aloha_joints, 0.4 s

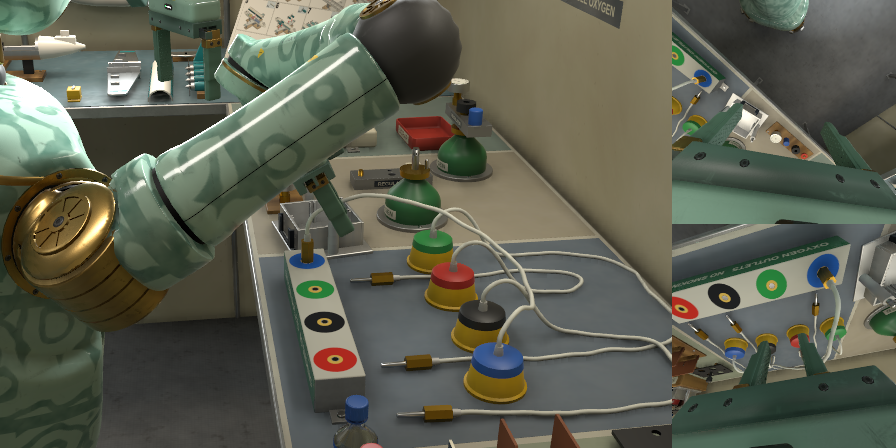R joints 141 28 -112 125 -120 102 -88, 470 -143 144, 40 -25 -88, 54 84 1, 39. L joints 141 38 -99 103 163 -121 107, 459 165 248, 0 0 -100, 0 100 0, 110. Torso joints 219. Base. Camera -196 -869 590, 61 67 -42, 74 -67 2
[2.458, 0.666, -1.720, 1.802, 2.848, -2.110, 1.860, 1.00, 2.466, 0.486, -1.963, 2.183, -2.097, 1.779, -1.530, 0.36, 0.219, 0.000, 0.000, 0.000]

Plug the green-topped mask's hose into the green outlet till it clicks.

[2.458, 0.665, -1.720, 1.802, 2.849, -2.111, 1.861, 1.00, 2.412, 0.738, -1.964, 2.107, -1.901, 1.718, -1.825, 0.36, 0.219, 0.000, 0.000, 0.000]
